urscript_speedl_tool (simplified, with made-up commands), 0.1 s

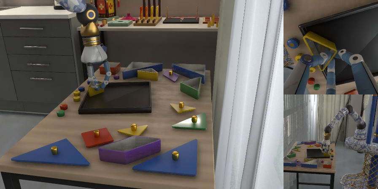R -171 371 953, 6 100 -7, 69 -9 -71, 5, tips 0 -6 145, 10 7 147, -11 7 147. Base. Camera 409, -1 40 92, 100 3 0

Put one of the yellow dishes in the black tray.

speedl(in_tool([0.000, 0.000, 0.000, 0.00, 0.00, 0.00]), a=5)
rq_move(253)
set_thumb([0.000, -0.141, 0.095])
set_index([0.087, 0.108, 0.068])
set_middle([-0.087, 0.108, 0.068])
set_base([0.000, 0.000, 0.00])
